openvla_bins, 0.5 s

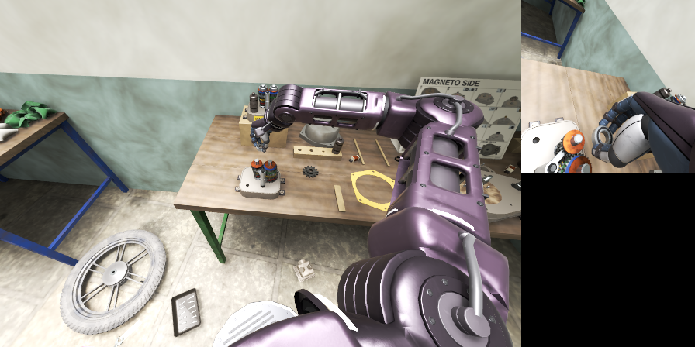R 0 -88 583, 1 66 75, -56 -62 55, 23, tips 13 21 104, 21 55 106, 3 56 105, -9 36 47, -18 35 43. Base. Head -29 49. Camera 559, 0 -66 -75

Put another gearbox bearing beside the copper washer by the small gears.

128 131 131 129 127 129 25 128 129 127 128 127 127 128 128 128 128 128 128 128 128 128 128 128 128 128 128
